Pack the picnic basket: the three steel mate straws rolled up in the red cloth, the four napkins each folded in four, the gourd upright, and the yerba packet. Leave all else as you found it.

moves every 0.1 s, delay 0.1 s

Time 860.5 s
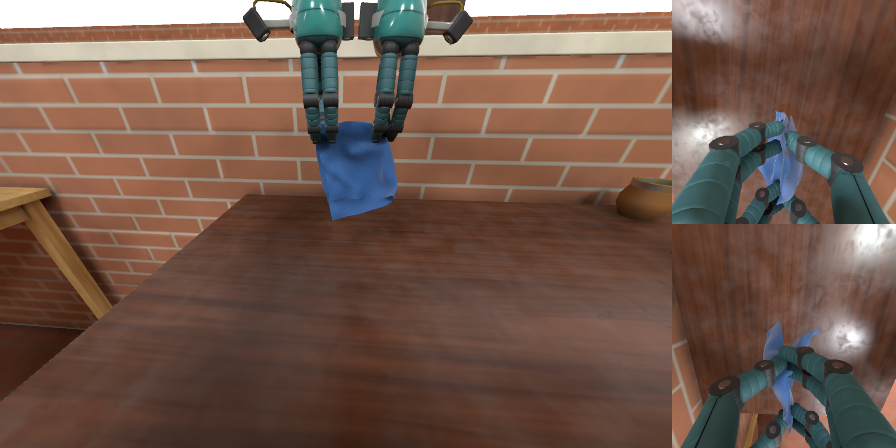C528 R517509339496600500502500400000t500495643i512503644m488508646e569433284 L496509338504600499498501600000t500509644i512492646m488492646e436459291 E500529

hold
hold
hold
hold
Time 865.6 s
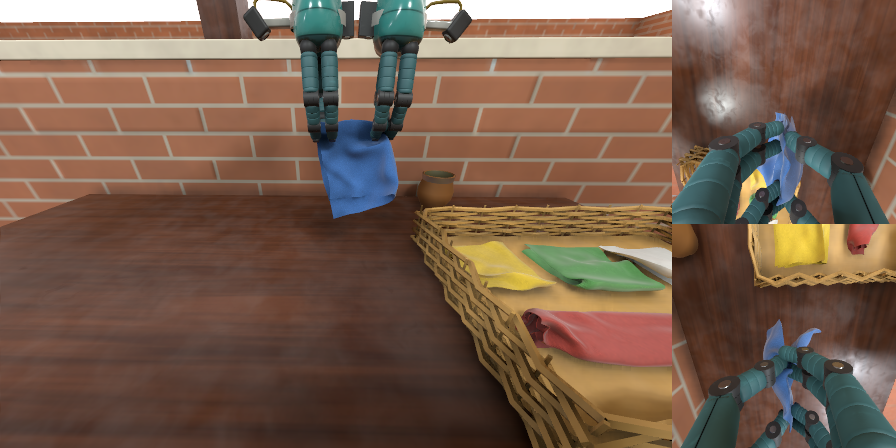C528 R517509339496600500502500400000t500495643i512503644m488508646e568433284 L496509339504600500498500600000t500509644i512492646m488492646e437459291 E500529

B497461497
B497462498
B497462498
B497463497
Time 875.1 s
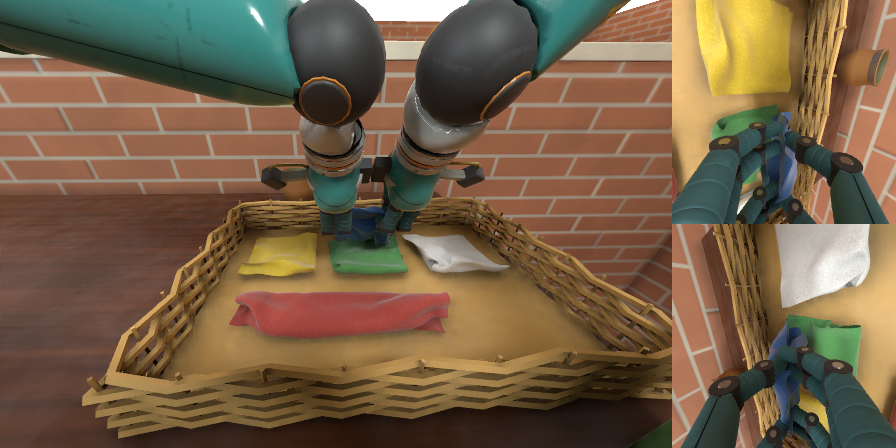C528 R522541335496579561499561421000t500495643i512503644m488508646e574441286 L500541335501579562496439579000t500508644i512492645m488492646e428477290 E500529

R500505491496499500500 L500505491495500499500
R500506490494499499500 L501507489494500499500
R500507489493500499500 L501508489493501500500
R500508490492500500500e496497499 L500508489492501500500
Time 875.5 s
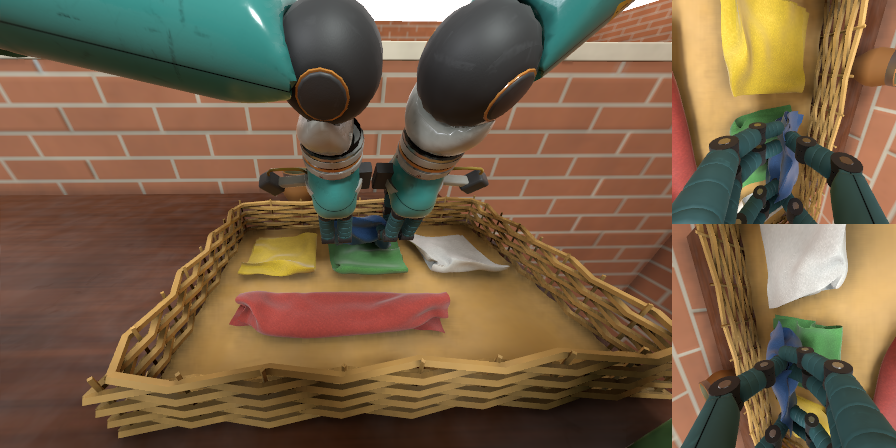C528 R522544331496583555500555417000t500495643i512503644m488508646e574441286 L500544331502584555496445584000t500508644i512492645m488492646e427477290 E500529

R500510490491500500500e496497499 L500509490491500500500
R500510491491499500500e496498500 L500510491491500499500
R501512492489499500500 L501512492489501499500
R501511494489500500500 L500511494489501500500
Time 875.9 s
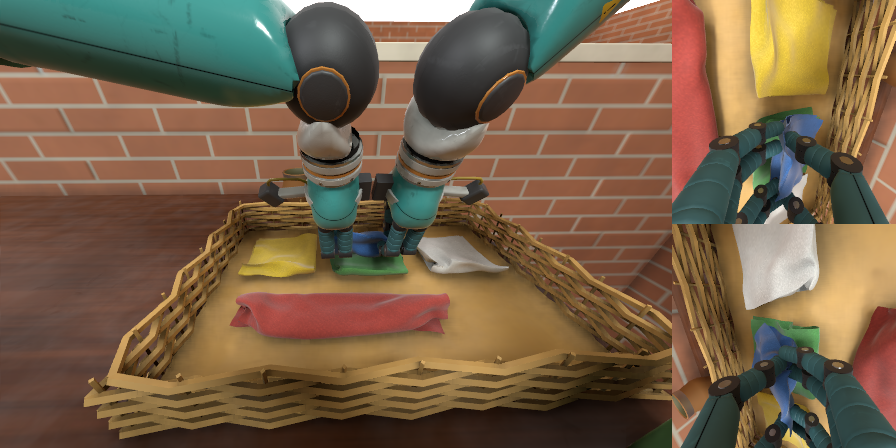C528 R522549326496590543501543410000t500495643i512503644m488508646e572440286 L500549326503590543497457590000t500508644i512492645m488492646e427479289 E500529

R500508496491500500500 L500508496491500500500
R500507497493500499500 L500507497493500500500
R500504498496500500500 L500503498496500500500
L500501500
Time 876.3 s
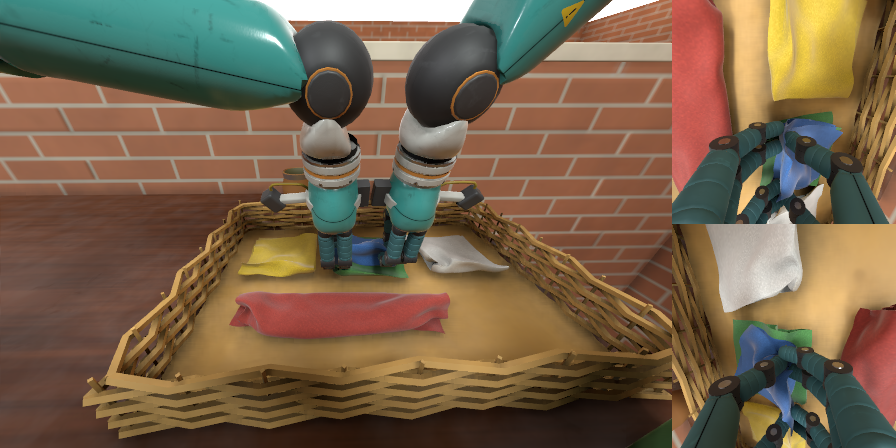C528 R522552324497595532501532405000t500495643i512503644m488508646e571441287 L500552324503595531497469595000t500508644i512492645m488492646e427481289 E500529

hold
R500500500
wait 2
R500501499498500500500 L500501499499500500500
R500503499497500499500 L500502498497500500500
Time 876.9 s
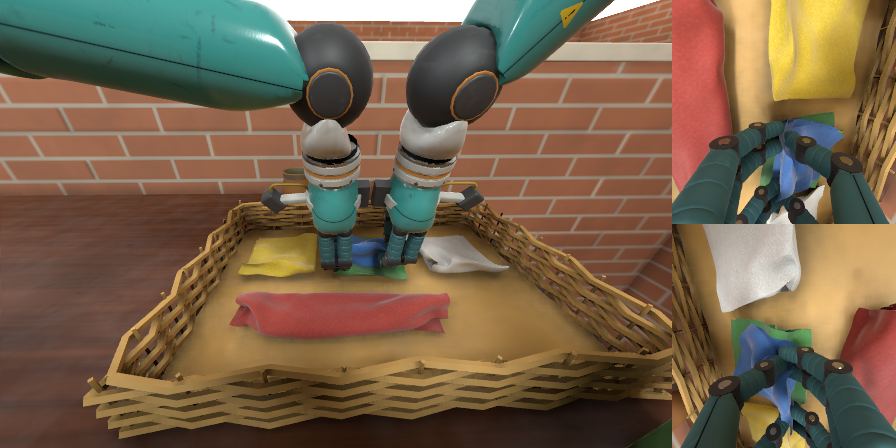C528 R522552324496595531501531405000t500495643i512503644m488508646e571441287 L500552324503595531497469595000t500508644i512492645m488492646e428481289 E500529

R500503499496500499500 L500503498496500500500
R500502499495500500500t500507497i500497498m500492497 L499503499495500500500t500492497i500506498m500506498
R500501499495500500500t500501499i500502500m500496498 L500501499495501500500t500497499i500503499m500503499
R500500500495499500500t500491502i500511502m500506501e500501500 L500500499495501500500t500507502i500494501m500494501
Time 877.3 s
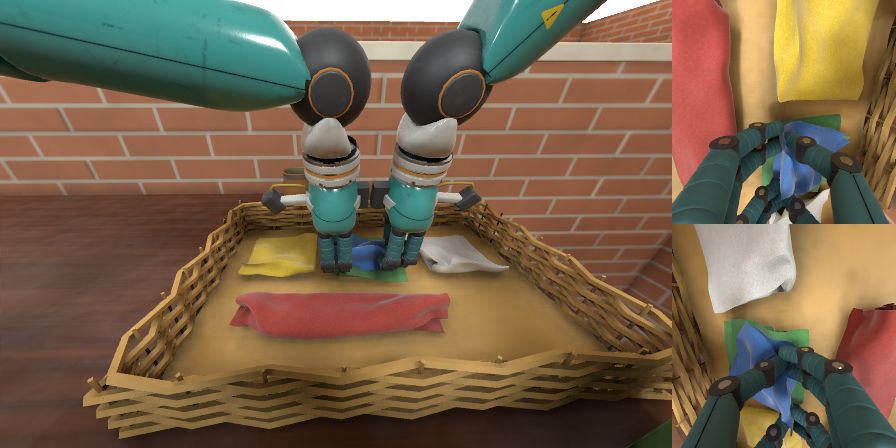C528 R522553324497597525501525403000t500495643i512503644m488508646e571442287 L500553323503597525497475597000t500508644i512492645m488492646e428481289 E500529

R500499500495499500500t500488502i500513502m500508501 L500499500495500500500t500510502i500492501m500492501
R500498500495500500500t500488502i500512502m500510501 L500498499495500500500t500512502i500489501m500489501
R500497499495500500500t500490501i500510501m500509500 L500497499495500500500t500509500i500491500m500491500
R500494498495500500500t500493500i500507500 L500494498495500500500t500506500i500494500m500494500
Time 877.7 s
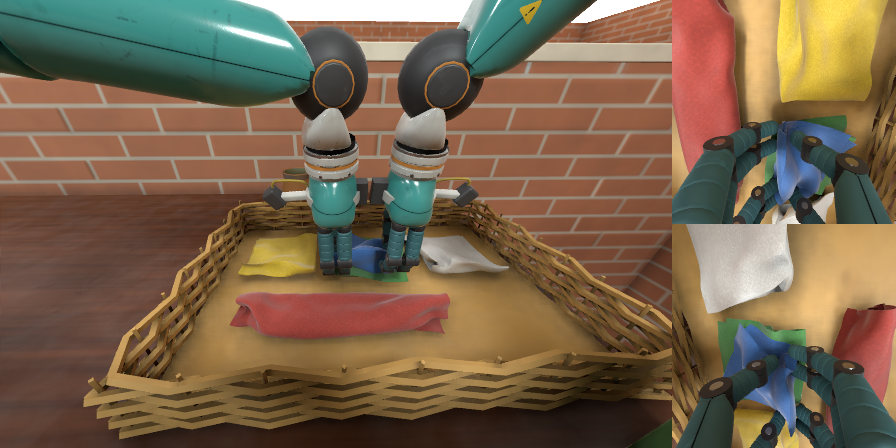C528 R522553323497598518501518402014t500484645i512514646m488515647e572444287 L500553323503598518498482598016t500517646i512485646m488485647e429481289 E500529

R500492496495500500500t500494500i500507500m500506500 L500492497495500500500t500505500i500494500m500494500
R500491496495500500500t500495500i500506500m500505500 L500491497496500500500t500505500i500495500m500495500
R500492497496500500500m500504500 L499492498497500500500t500503500
R500495499 L499495498498500500500
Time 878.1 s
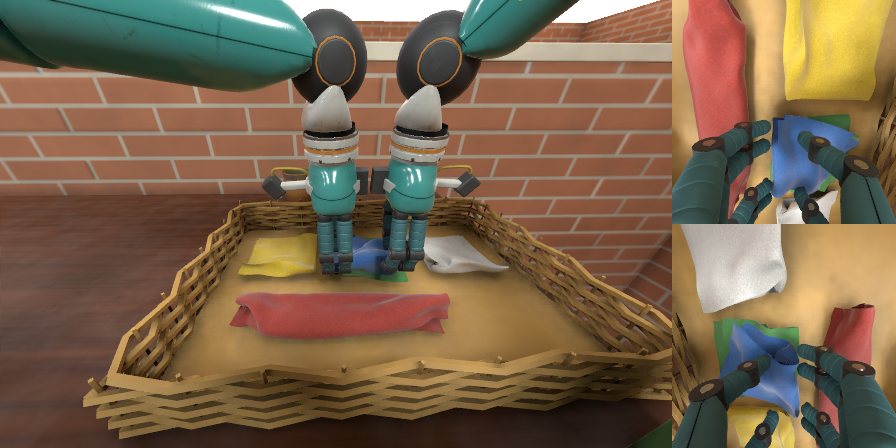C528 R522550322497599510502510401031t500476645i512523647m488523647e574443287 L500550321504599511498489599031t500525646i512477646m488477647e429480289 E500529

L500498499
R499499500
hold
hold
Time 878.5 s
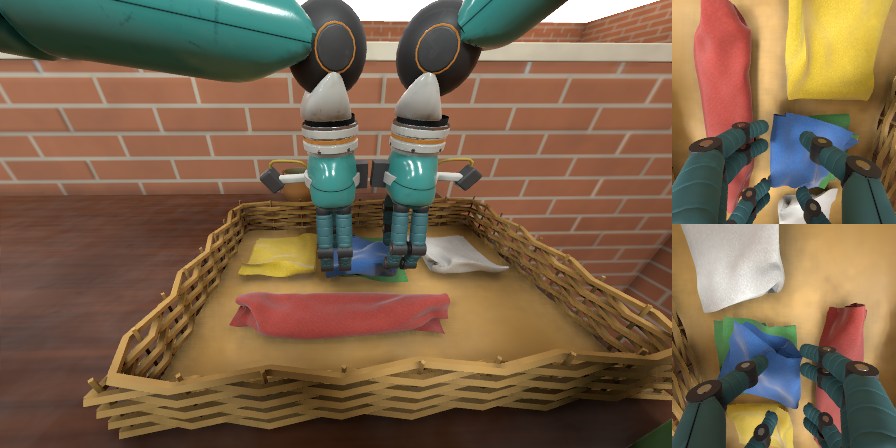C528 R522549321497600509502509400034t500474645i512525647m488525647e574443287 L500549321504600509498491600034t500526646i512475646m488475647e429479290 E500529

R500494499499500500500t500499500 L500494499499500500500t500501500i500499500m500499500
R501488498498500500500t500498500i500501500m500502500 L499487499498501501500t500502500i500498500m500498500
R502480498497499500500 L498480499496501501500
R503475499496499499500m500501500 L498475499496500501500m500499500
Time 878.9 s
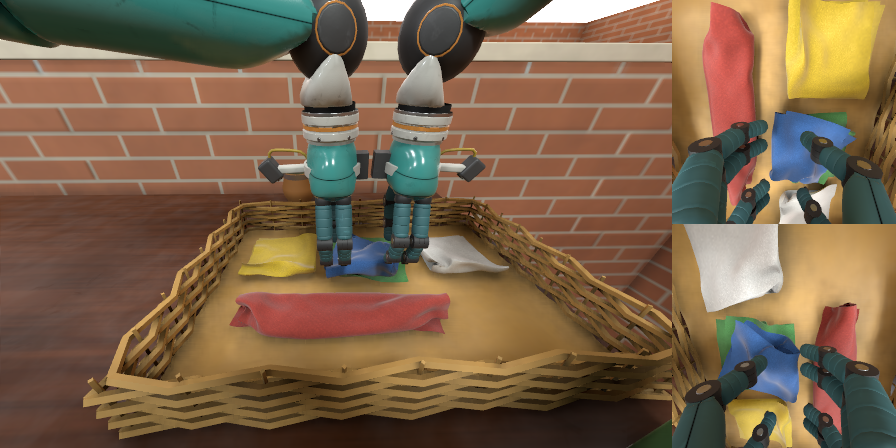C528 R522545321497600507502507400036t500473646i512526647m488526647e575442286 L500545320503600507499493600036t500527646i512474646m488474647e429478290 E500529

R504472501496500499500 L497473501497500501500
R505474502497500499500 L496473502497500501500
R505474504498500499500 L495473504498500502500
R506475505498500498500 L494475505498500502500
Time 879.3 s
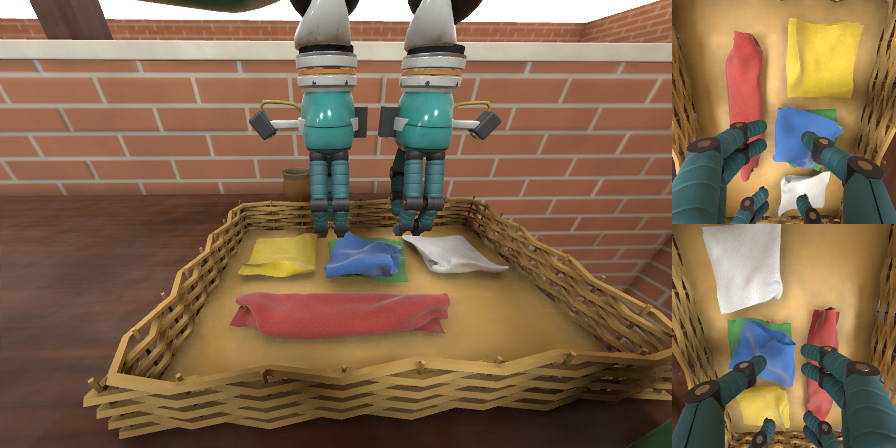C528 R524533321498600502503502400037t500472646i512526647m488526647e578437284 L498533321502600502499498600037t500528646i512473646m488473647e429472290 E500529

R506479505 L494480505e499485501
R504485504e501492497 L495486504499500501500
R502493502e499495498 L498493502
hold
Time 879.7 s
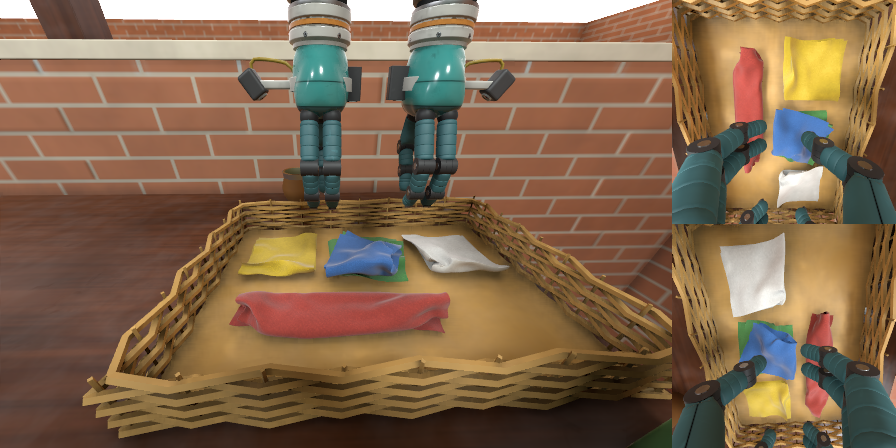C528 R526525323500600500502500400037t500472646i512526647m488526647e580433282 L496525323500600500499500600037t500528646i512473646m488473647e429466291 E500529

hold
hold
hold
L500499500
hold
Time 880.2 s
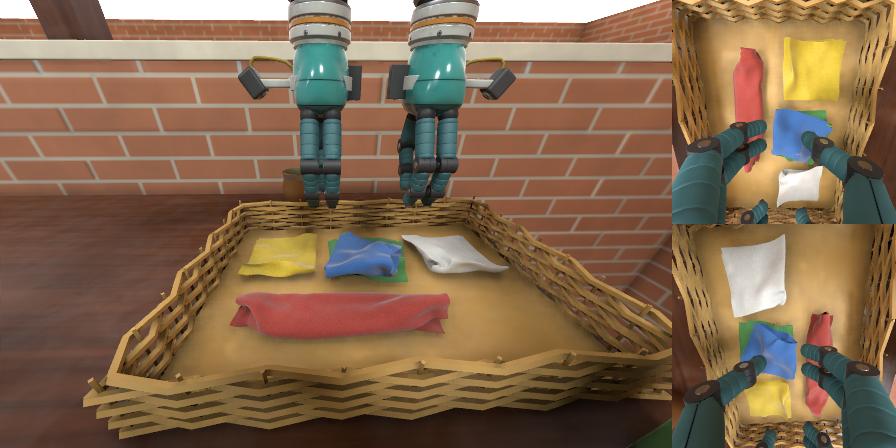C528 R526525323500600500502500400037t500472646i512526647m488526647e579433282 L496525323500600500499500600037t500528646i512473646m488473647e429466290 E500529

L500499500
hold
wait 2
R498506501 L498499501
R496512502i500501500m500501500 L496498501501499500500
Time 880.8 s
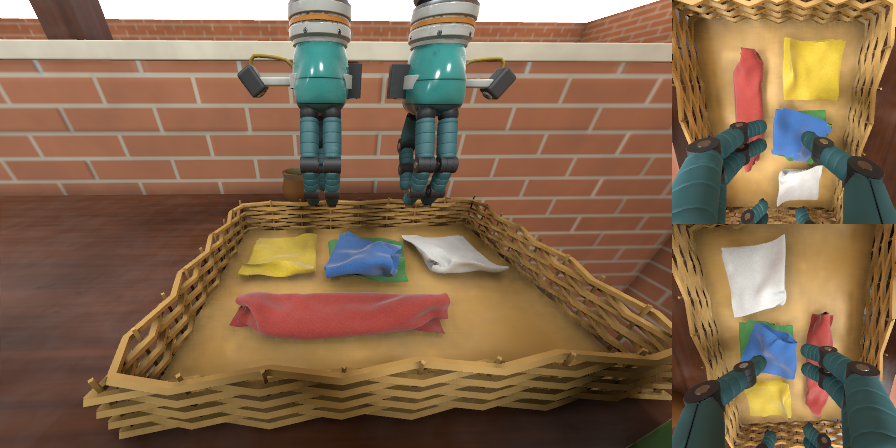C528 R526525323500600500502500400037t500472646i512526647m488526647e579433282 L496525323500600500499500600037t500528646i512473646m488473647e429465291 E500529

R494519504 L494498502
R492524505t500499500i500501500 L492497503501499500500t500501500i500499500m500499500
R491526505 L492496503501498500500
R491526505500501500500i500501500 L492496502501498500500
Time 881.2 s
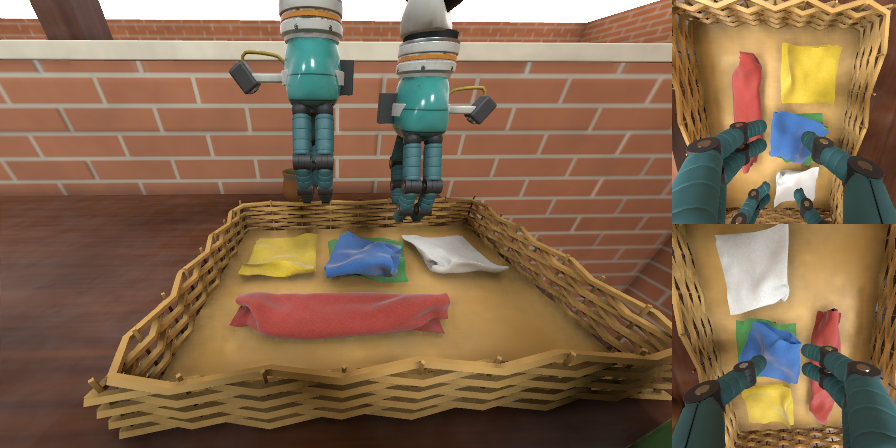C528 R523533325500600500502500400038t500472646i512527647m488527647e576438285 L493524324500600501497499600038t500528646i512473646m488473647e427465290 E500529

R490526505 L492496502501498500500
R491526504 L492497503
R493521504 L493497502501499500500
R495514503 L495498501
